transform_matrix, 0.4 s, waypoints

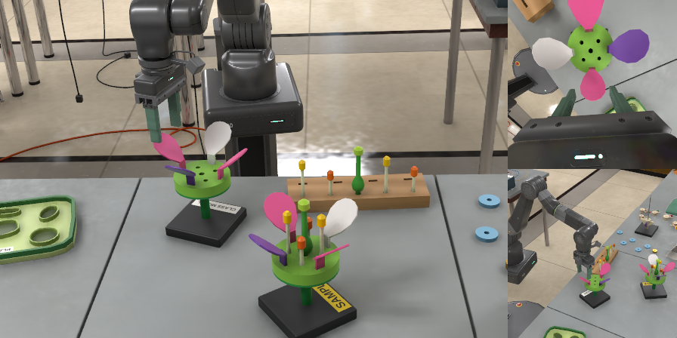R 612 -200 211, 1 0 -100, 87 -50 1, 64. Camera 1963 -106 878, -87 5 -50, 9 99 -6
matrix: 0.498 0.867 0.013 0.612 0.867 -0.498 -0.002 -0.200 0.005 0.013 -1.000 0.211; gripper: 0.064

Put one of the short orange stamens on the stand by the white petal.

matrix: 0.497 0.868 0.012 0.615 0.868 -0.497 -0.001 -0.122 0.005 0.010 -1.000 0.228; gripper: 0.026
